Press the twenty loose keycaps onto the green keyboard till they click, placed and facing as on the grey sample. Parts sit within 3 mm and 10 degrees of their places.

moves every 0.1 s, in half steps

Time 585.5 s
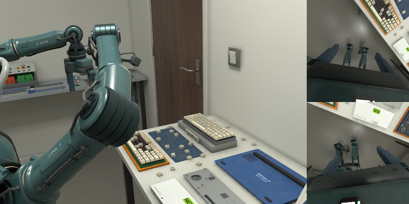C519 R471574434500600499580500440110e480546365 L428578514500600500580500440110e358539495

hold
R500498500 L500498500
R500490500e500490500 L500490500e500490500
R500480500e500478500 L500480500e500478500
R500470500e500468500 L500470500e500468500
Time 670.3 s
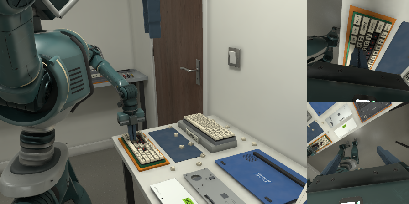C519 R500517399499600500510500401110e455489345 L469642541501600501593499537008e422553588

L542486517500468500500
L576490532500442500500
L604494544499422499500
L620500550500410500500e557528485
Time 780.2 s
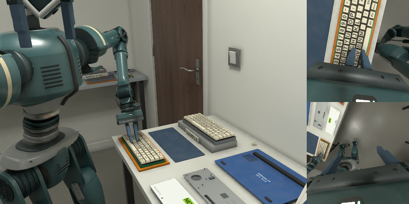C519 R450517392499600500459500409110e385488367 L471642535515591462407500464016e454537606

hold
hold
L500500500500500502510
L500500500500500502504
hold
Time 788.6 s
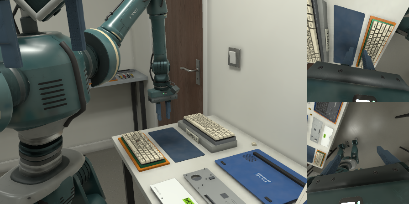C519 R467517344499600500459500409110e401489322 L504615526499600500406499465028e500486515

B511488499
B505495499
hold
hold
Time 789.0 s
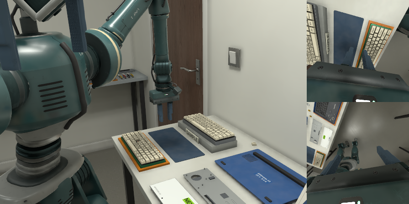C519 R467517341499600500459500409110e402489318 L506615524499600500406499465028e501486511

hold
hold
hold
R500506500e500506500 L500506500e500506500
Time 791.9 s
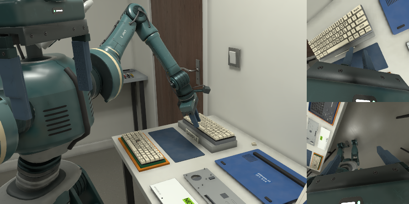C519 R467532342499600500459500409110e402503318 L540624531533593516469527409028e480514542

L541478482481446492500e480562545
L532478474479452495500e486562536
L527478469480458500500e494558527
L521478468481464502500e502554519
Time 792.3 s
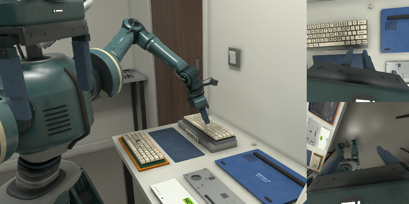C519 R467532342499600500459500409110e402503318 L549618526531594515513512401028e477527550

L515478469483472502500e503544513
L510480472485480503500e504536509
L507486477489486504500e505524505
L505492485493490503500e505518503
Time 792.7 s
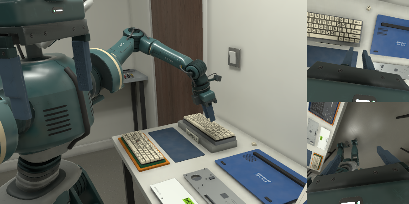C519 R467532342499600500459500409110e402503318 L552614520527596509530501405028e478535552

hold
hold
L500500500
hold
hold
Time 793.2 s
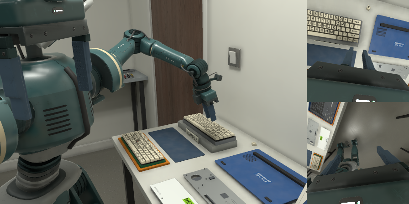C519 R467532342499600500459500409110e402503318 L552613519526596509531500405028e478537553

L510512502
L527530506
L562550514
L599562524
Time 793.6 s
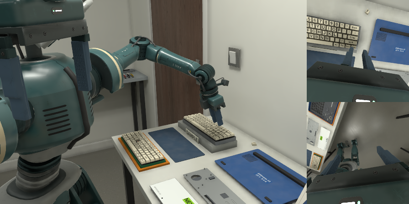C519 R467532342499600500459500409110e402503318 L562621522526596509531500405028e483544552

L621566529
L628566530502502498500
L619564526
L604562521
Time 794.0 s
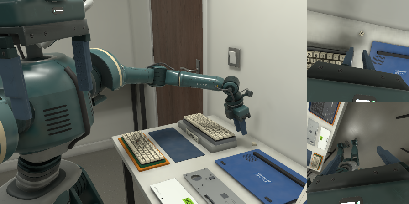C519 R467532342499600500459500409110e402503318 L588635528526596509531500405028e499571541

L588554517
L564548514
L539538509
L518524504
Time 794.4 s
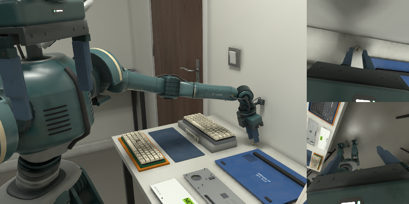C519 R467532342499600500459500409110e402503318 L600645531526596509531501405028e511580525

L505510503
hold
hold
hold
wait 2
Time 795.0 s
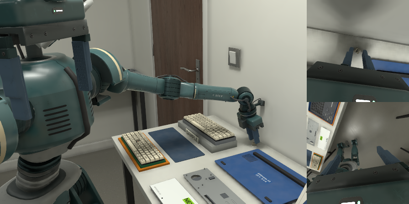C519 R467532342499600500459500409110e402503318 L600646531527596510531501405028e512581524

L500496500500488500503
L500494500502470500500
L500494500502444498500
L500496502505424495500
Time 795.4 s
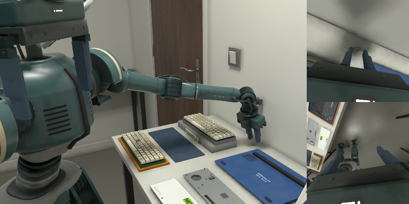C519 R467532342499600500459500409110e402503318 L600645532523595519559502419031e513581523

L500500502506426493500
L500504502506440493500
L500506502503464495500
L500504500503484497500
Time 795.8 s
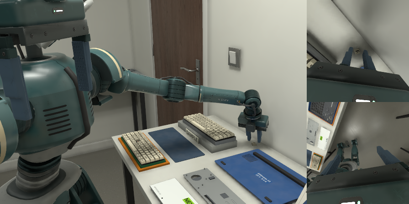C519 R467532342499600500459500409110e402503318 L600646532519594530584500446031e516581518

hold
hold
hold
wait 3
L500510502
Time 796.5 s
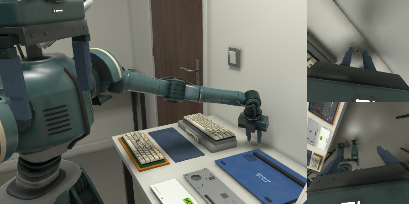C519 R467532342499600500459500409110e402503318 L600646532519593530585500447031e516581517

L500520502500502500500
L500520498
L500512500
L500506500
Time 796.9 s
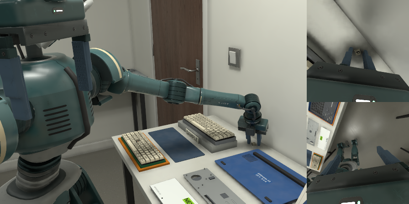C519 R467532342499600500459500409110e402503318 L600649532519593530584500446031e516583516

hold
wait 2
L500500500500500500479
hold
hold
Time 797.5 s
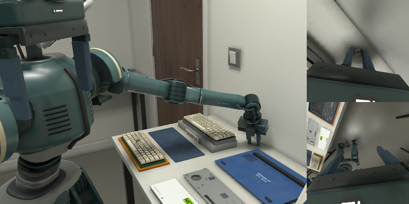C519 R467532342499600500459500409110e402503318 L600650532519593530584500446027e516583516

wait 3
L500500500500500500492
hold
hold
L500484500
